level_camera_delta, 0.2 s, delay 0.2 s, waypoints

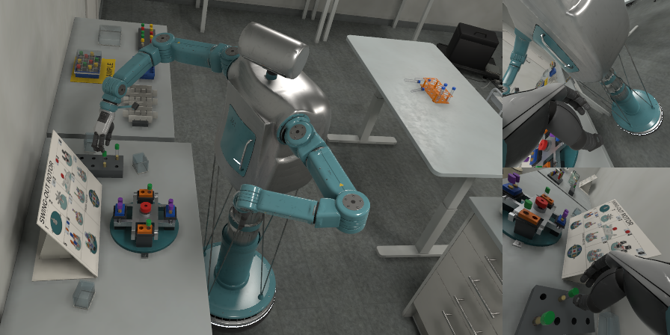R -343 1190 1411, 0 100 0, -30 -1 -95, 27, tips 15 26 124, 21 68 125, 4 68 126. L 163 1126 1069, 0 100 0, 13 0 -99, 53, tips 15 -13 124, 21 -81 125, 4 -81 125. Base. Camera 1329, 12 64 76, 98 -18 0

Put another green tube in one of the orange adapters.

R500504500501501500501t500499500i501500500m500500499 L499499500500500500499t500500500i500500500m500499500 B500500500
